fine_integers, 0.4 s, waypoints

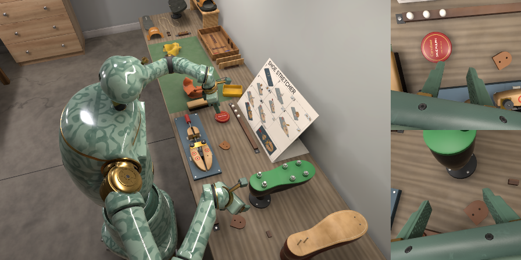R 474 -245 120, 50 29 -82, 50 -87 0, 84. L 499 225 134, 28 -2 -96, -18 -98 -3, 37. Base. Camera 292 -664 1015, 7 66 -75, 99 -15 -4
47374,-24545,12016,-27561,-7382,-8795,8410,49944,22520,13418,-30893,2902,-4431,3721,0,0,0

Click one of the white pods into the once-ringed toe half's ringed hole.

47397,-24550,12005,-27566,-7381,-8791,8410,57689,30392,9633,-30929,-6180,-2004,4021,0,-1,2
